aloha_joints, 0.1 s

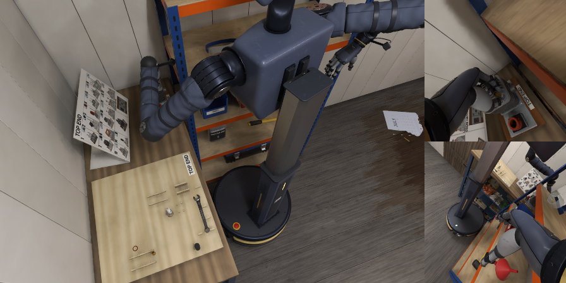R joints 72 143 -118 115 124 -70 -132, 18 -467 242, 0 0 -100, 13 99 0, 96, tips 15 -12 123, 21 106 124, 4 106 125, -13 107 122, -28 104 102. L joints 24 38 -30 100 37 -65 12, 561 226 186, 0 0 -100, -94 33 0, 11, tips 15 -32 124, 24 -58 125, 6 -57 125, -10 -40 66, -22 -39 59. Torso joints 930. Base. Camera -430 560 1135, 47 -30 -83, -59 -81 -4
[0.421, 0.655, -0.524, 1.746, 0.643, -1.139, 0.213, 0.11, 0.015, -0.032, 0.124, 0.024, -0.058, 0.125, 0.006, -0.057, 0.125, -0.010, -0.040, 0.066, -0.022, -0.039, 0.059, 1.254, 2.496, -2.051, 2.016, 2.158, -1.220, -2.300, 1.00, 0.015, -0.012, 0.123, 0.021, 0.106, 0.124, 0.004, 0.106, 0.125, -0.013, 0.107, 0.122, -0.028, 0.104, 0.102, 0.930, 0.000, 0.000, 0.000]

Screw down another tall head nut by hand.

[0.502, 0.714, -0.579, 1.636, 0.987, -1.070, -0.234, 0.03, 0.015, -0.035, 0.124, 0.024, -0.053, 0.125, 0.006, -0.052, 0.125, -0.010, -0.040, 0.066, -0.022, -0.039, 0.059, 1.254, 2.495, -2.051, 2.016, 2.158, -1.220, -2.299, 1.00, 0.015, -0.012, 0.123, 0.021, 0.106, 0.124, 0.004, 0.106, 0.125, -0.013, 0.107, 0.122, -0.028, 0.104, 0.102, 0.930, 0.000, 0.000, 0.000]
